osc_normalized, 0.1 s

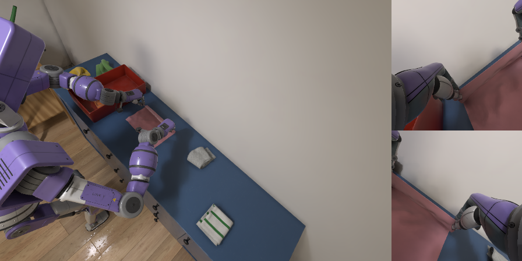R 612 -217 75, 38 4 -93, 92 10 38, 0, tips 14 41 126, 16 54 126, 7 45 63, -10 43 56. L 618 18 78, 38 -7 -92, -91 15 -39, 0, tips 15 -40 126, 17 -53 126, 7 -45 63, -10 -43 56. Base. Camera 180 -614 1000, 49 26 -83, 67 -73 16

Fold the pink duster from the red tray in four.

[-0.035, 0.000, -0.015, 0.004, -0.029, -0.003, 0.99, 0.000, 0.000, 0.000, 0.000, 0.000, 0.000, 0.000, 0.000, 0.000, 0.000, 0.000, 0.000, -0.036, 0.001, -0.019, -0.004, -0.029, -0.001, 1.00, 0.000, 0.000, 0.000, 0.000, 0.000, 0.000, 0.000, 0.000, 0.000, 0.000, 0.000, 0.000, 0.000, 0.000, 0.000]
